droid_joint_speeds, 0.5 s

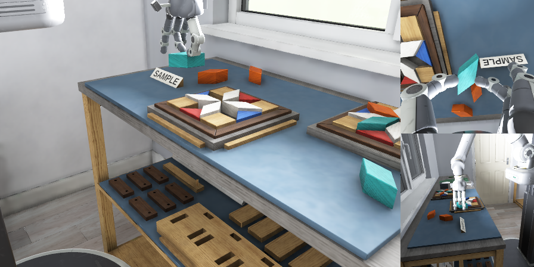R joints 1 36 5 116 -13 32 -80, 538 29 130, 0 1 -100, 18 98 1, 32, tips 0 -30 158, 30 97 175, 0 26 161, -30 98 175. Torso joints 859. Base. Camera -117 -844 375, 57 71 -42, 78 -63 0

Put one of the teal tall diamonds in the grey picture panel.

[0.57, -0.12, 0.02, 0.33, 0.01, -0.26, -0.61, 0.89, 0.000, 0.000, 0.000, 0.000, -0.002, -0.001, 0.000, 0.000, 0.000, 0.000, -0.002, 0.001, 0.002, 0.000, 0.000, 0.000]
